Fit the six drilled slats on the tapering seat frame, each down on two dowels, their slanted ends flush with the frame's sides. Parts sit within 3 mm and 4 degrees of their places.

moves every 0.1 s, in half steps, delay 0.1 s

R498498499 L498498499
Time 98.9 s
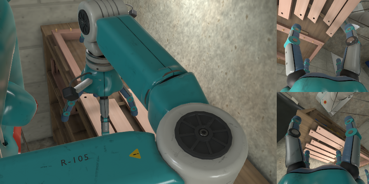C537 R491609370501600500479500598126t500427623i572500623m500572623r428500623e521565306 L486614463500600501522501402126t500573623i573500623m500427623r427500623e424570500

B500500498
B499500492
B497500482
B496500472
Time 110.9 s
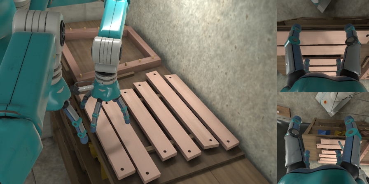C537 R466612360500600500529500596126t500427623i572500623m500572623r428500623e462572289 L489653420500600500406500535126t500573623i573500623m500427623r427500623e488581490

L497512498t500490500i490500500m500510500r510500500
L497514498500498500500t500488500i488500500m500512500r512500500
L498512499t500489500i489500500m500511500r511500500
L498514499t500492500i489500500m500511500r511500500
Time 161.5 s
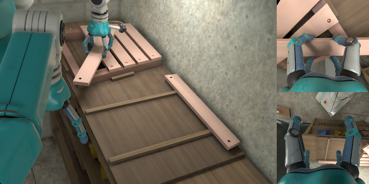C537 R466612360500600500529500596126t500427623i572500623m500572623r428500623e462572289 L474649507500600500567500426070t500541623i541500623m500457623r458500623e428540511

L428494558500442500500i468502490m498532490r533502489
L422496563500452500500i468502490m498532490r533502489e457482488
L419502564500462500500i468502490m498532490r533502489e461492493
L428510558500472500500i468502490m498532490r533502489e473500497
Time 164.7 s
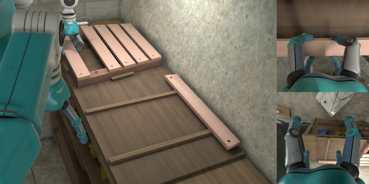C537 R466612360501600500529500596126t500427623i572500623m500572623r428500623e462572289 L447662526502600498594498466070t500541623i541500623m500457623r458500623e421542512

Li469503490m497532490r533503489
Lt500488498i484502497m498517497r518502497
Lt500500499i499500500m500500501r501500500
L501500498t500502500i501500500m500499500r499500500
L501496498t500503500i502500500m500498500r498500500
L502484497t500503500i503500500m500497500r497500500
L501466498t500506500i507500500m500494500r494500500
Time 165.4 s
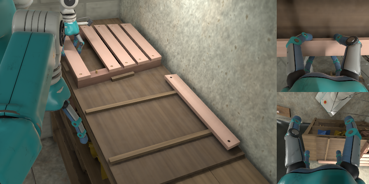C537 R466612360500600500529500596126t500427623i572500623m500572623r428500623e462572289 L447661525501600497594498466078t500545623i544500623m500454623r454500623e421542511

L513448492500506500500t500506500i508500500m500494500r494500500
L532436481500514500500t500504501i505500500m500496500r496500500
L557446468500526500500m500499500r499500500
L579472454500536500500m500501500
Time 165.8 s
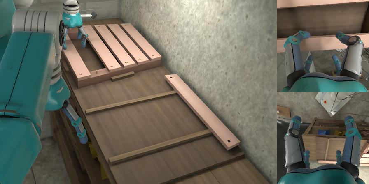C537 R466612360501600500529500596126t500427623i572500623m500572623r428500623e462571289 L454650521501600498590498456088t500550623i550500623m500449623r450500623e417536507

L589492449501544498500e537516513
L588498451501548498500e539524517
L582496453501554498500e541528518
L576498454500560500500e541530518
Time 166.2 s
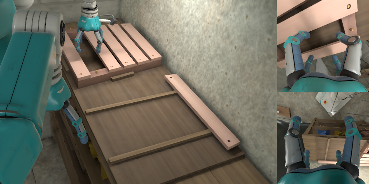C537 R466612360501600500529500596126t500427623i572500623m500572623r428500623e462571289 L473649510501600498568498426087t500550623i550500623m500450623r450500623e425540511

L571498458500562500500
L570498460500564500500
L567496461501566498500
L565498459501566498500
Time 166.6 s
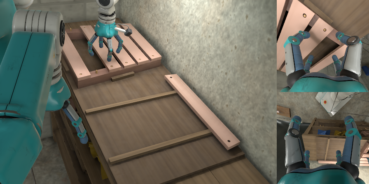C537 R466612360501600500529500596126t500427623i572500623m500572623r428500623e462572289 L488649501500600499525499403087t500550623i550500623m500450623r450500623e435547513

L564498461500566500500
L563498463500568500500
L563496463500568500500
L563496463500568500500
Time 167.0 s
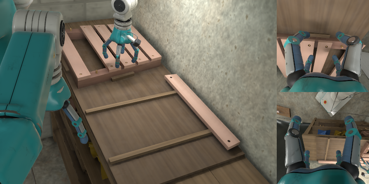C537 R466612360501600500529500596126t500427623i572500623m500572623r428500623e462572289 L502649492500600500474500403087t500550623i550500623m500450623r450500623e446554514

L563498463500568500500
L564498461500568500500
L564498461499568502500
L564496461499568502500
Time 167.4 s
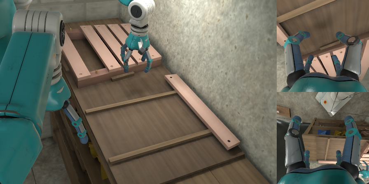C537 R466612360501600500529500596126t500427623i572500623m500572623r428500623e462572289 L516649483500600500430500429087t500550623i550500623m500450623r450500623e458562511

L564496461500566500500
L565496459500566500500
L568498459500566500500e558530467
L571498458500564500500e560528461
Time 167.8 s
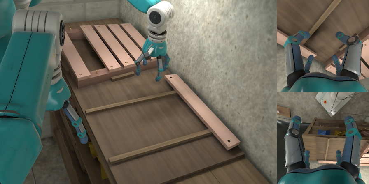C537 R466612360501600500529500596126t500427623i572500623m500572623r428500623e462572289 L531649475500600500404500471087t500550623i550500623m500450623r450500623e471570505

L572496457498562499500e558526457
L576496454497560501500e562528447
L581498451500552500500
L590498444500540500500
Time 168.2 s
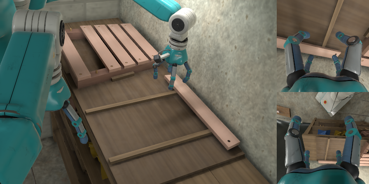C537 R466612360501600500529500596126t500427623i572500623m500572623r428500623e462571289 L548649465500600500401500514087t500550623i550500623m500450623r450500623e484576494

L590506444500530500500
L580518452501524498500
L557530466501516498500
L531536482501508498500
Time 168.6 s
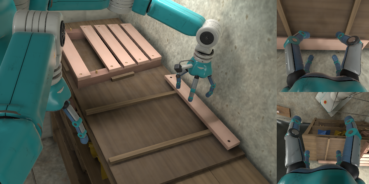C537 R467612360500600500529500596126t500427623i572500623m500572623r428500623e462571289 L565654454499600500405499532087t500550623i550500623m500450623r450500623e497585474

L511528495
L502512501
L499500502498500499500
hold
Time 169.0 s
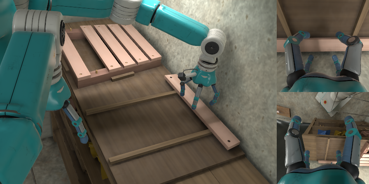C537 R466612360500600500529500596126t500427623i572500623m500572623r428500623e462571289 L567658453500600500406500534087t500550623i550500623m500450623r450500623e498588470

hold
L499500502t500509500i509500500m500491500r491500500
L499504502t500515500i517500500m500484500r483500500
L500508500t500513500
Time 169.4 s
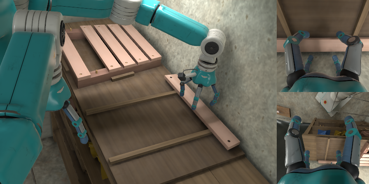C537 R467612360500600500529500596126t500427623i572500623m500572623r428500623e462572289 L567659453500600500406500534101t500557624i557500623m500443624r443500624e498588470

L500508500t500509500
L499506502i503500500
L499506502r499500500
L500506500
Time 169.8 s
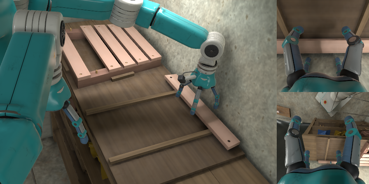C537 R467612360500600500529500596126t500427623i572500623m500572623r428500623e462572289 L567661453500600500406500534119t500566624i567500623m500434623r433500623e498590469

L500506500m500499500
L499506502
L499508502
L500508500
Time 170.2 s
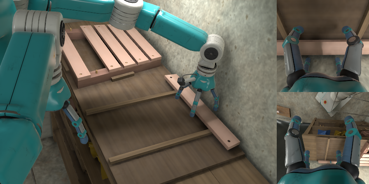C537 R466612360500600500529500596126t500427623i572500623m500572623r428500623e462572289 L567664453500600500406500534120t500567624i567500623m500434624r433500623e498591468

L500506500
L499506502
L499508502m500499499
L499508502r499500499
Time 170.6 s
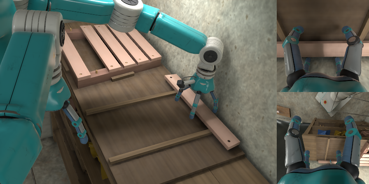C537 R466612360501600500529500596126t500427623i572500623m500572623r428500623e462572289 L567666453500600500406500534119t500567624i567500623m500434624r434500624e498593467

L498506499
L492504497
L486500496
L483498493
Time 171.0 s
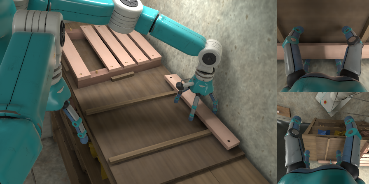C537 R467612360500600500529500596126t500427623i572500623m500572623r428500623e462572289 L566667453500600500406500534121t500567624i567500623m500432622r432500622e498593468

L481496492
L491496496r501500501
L501496503m500501501
L508496503
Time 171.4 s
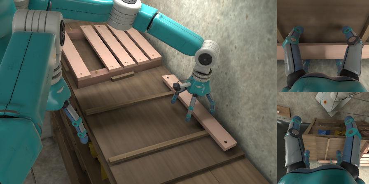C537 R467612360500600500529500596126t500427623i572500623m500572623r428500623e462571289 L564667452500600500406500534121t500567624i567500623m500432623r432500623e497593470

L511496505
hold
hold
hold
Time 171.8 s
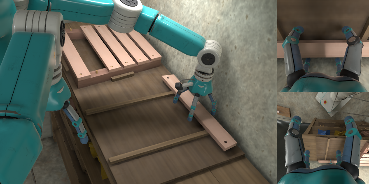C537 R467612360500600500529500596126t500427623i572500623m500572623r428500623e462572289 L566667453500600500406500534120t500567624i567500623m500433623r433500623e498593468

L503494502t500493500i492500500m500508500r508500500
L507494504t500489500i488500500m500512500r512500500
L507496504i489500500m500511500r511500500
L507496504t500493500i489500500m500511500r511500500
L503496502t500495500i489500500m500511500r512500500
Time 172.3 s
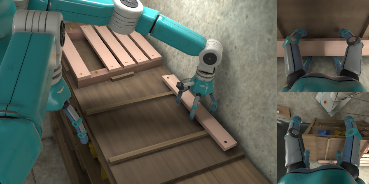C537 R467612360500600500529500596126t500427623i572500623m500572623r428500623e462572289 L568667454500600500406500534099t500556624i556500623m500444623r444500623e499594465

Lt500496500i489500500m500511500r512500500
Lt500494500i489500500m500511500r512500500
Lt500493500i488500500m500512500r512500500
Lt500492500i501500500m500512500r512500500
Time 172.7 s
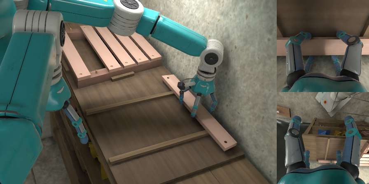C537 R467612360500600500529500596126t500427623i572500623m500572623r428500623e462572289 L568667453500600500406500534081t500550624i546500624m500456623r457500623e499594464

Lt500492500m500499500r499500500
Lt500503499i498500499m500502499r502500499
Lt500494499i482500497m500514497r514500497
Lt500485497i469500493m500529492r529500492
L498492499t500476495i462500488m500535487r535500487
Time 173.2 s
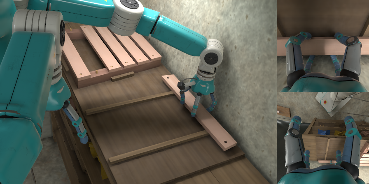C537 R467612360500600500529500596126t500427623i572500623m500572623r428500623e462571289 L568667454500600500406500534074t500546623i545500623m500459623r460500623e499594464

L500476500
L499456502
L499436502i465500489e499458523
L498424499m501533488
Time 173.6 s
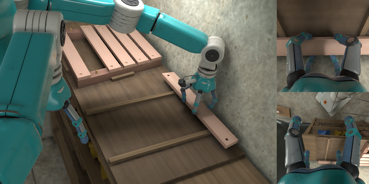C537 R467612360500600500529500596126t500427623i572500623m500572623r428500623e462571289 L568662454500600500406500534071t500545623i544500623m500461623r461500623e499589468

L498432499m501533488
L498450499
L499472502
hold
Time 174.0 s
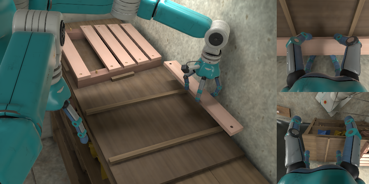C537 R467612360500600500529500596126t500427623i572500623m500572623r428500623e462572289 L568650454500600500406500534071t500545623i544500623m500461623r461500623e498583470

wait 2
Lm501533488
Lm501533488
L496496499m502533488
Lm502533488
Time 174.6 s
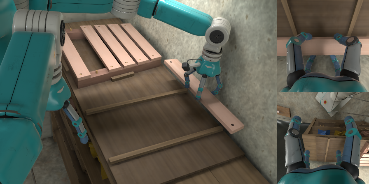C537 R467612360500600500529500596126t500427623i572500623m500572623r428500623e462571289 L568649454500600500406500534071t500545623i544500623m500461623r461500623e498583471

Lm502533488
Lm502533488
Lm502533488
L496494502m502533488
L481494514m502533488
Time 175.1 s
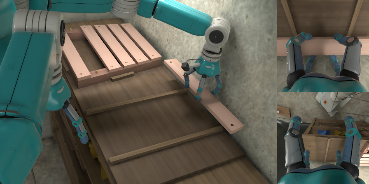C537 R467612360500600500529500596126t500427623i572500623m500572623r428500623e462571289 L568649454500600500406500534071t500545623i544500623m500461623r461500623e498583471

L462496528m502533488
L436496546m502533488
L414496561m502533488
L400496571m503533488e425460602
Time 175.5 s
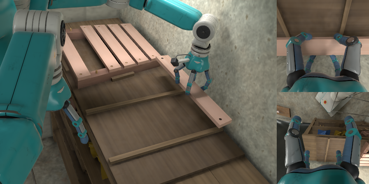C537 R467612360500600500529500596126t500427623i572500623m500572623r428500623e462571289 L555649463500600500406500534070t500545623i544500623m500461623r461500623e489579488

L395494574m503533488
L391496577m503533488
L393494578m503533488
L393494578m503533488
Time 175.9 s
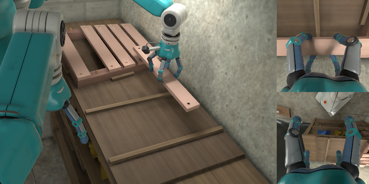C537 R467612360500600500529500596126t500427623i572500623m500572623r428500623e462572289 L533649480500600500406500534070t500545623i544500623m500461623r461500623e470570506

L392494575m503533488
L392494575m503533488r532501488
L392494575i465501489m503533488r532501488
L395494574i465501489m503533488r532501488
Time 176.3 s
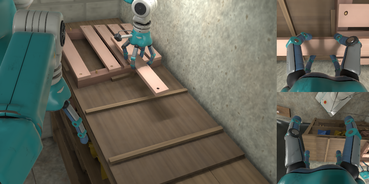C537 R466612360500600500529500596126t500427623i572500623m500572623r428500623e462572289 L510649496500600500406500534070t500545623i544500623m500461623r461500623e450557513

L394494576i465501489m503533488r532501488
L392494575i465501489m504533488r532501488
L392494575499500502500i465501489m504533488r532501488e433456492
L394494576i465501489m504533488r532501488e436464491
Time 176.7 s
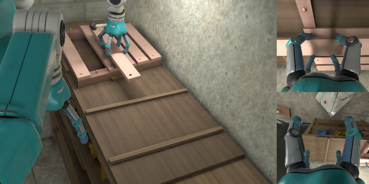C537 R466612360500600500529500596126t500427623i572500623m500572623r428500623e462572289 L486649513500600500406500534070t500545623i544500623m500461623r461500623e434545513

L396496573i465501489m504533488r532501488
L402502567i465501489m504533488r532501488
L415508559i465501489m504533488r532501488
L441518542i465501489m504533488r532501488
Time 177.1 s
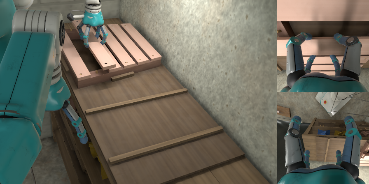C537 R466612360500600500529500596126t500427623i572500623m500572623r428500623e462572289 L466651528500600500406500534070t500545623i544500623m500461623r461500623e424540511

L467524524i465501489m504533488r532501488
L486516510i465501489m504533488r532501488
Li465501489m504533488r532501488
Li465501489m504533488r532501488
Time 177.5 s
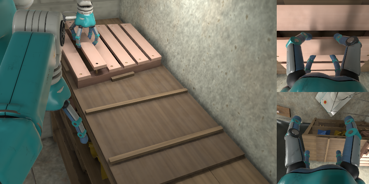C537 R466612360500600500529500596126t500427623i572500623m500572623r428500623e462572289 L462655531500600500406500534070t500545623i544500623m500461623r461500623e425542512

Li465501489m504533488r532501488
Li465501489m504533488r532501489
L500506500500502500500i465501489m504532488r532501489
L501516498i465501489m504532488r532501489
L500520500i465501489m505532488r532501489
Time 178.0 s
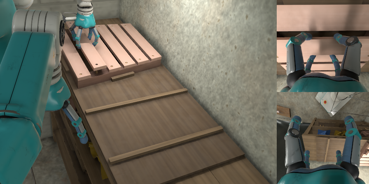C537 R466612360501600500529500596126t500427623i572500623m500572623r428500623e462572289 L462657531500600500406500535070t500545623i544500623m500461623r461500623e427543512

L500518500i465501489m505532488r532501489
L500518500i465501489m505532488r531501489
L498518499i465501489m505532488r531501489
L500510500i465501489m505532488r531501489
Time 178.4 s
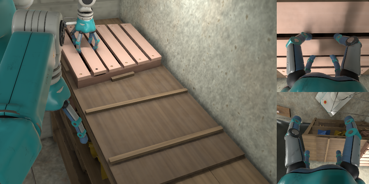C537 R466612360501600500529500596126t500427623i572500623m500572623r428500623e462572289 L462662531500600500406500534070t500545623i544500623m500461623r461500623e430546513

Li465501489m505532488r531501489
Li465501489m505532488r531501489
Li465501489m505532488r531501489
Lt500484497i473501493m503525493r524501493
Lt500494500i490500499m501509499r509500499
Lt500501500i501500500m500499500r499500500
L501498498t500502500i502500500m500498500r498500500
L501492498t500503500i503500500m500496500r497500500
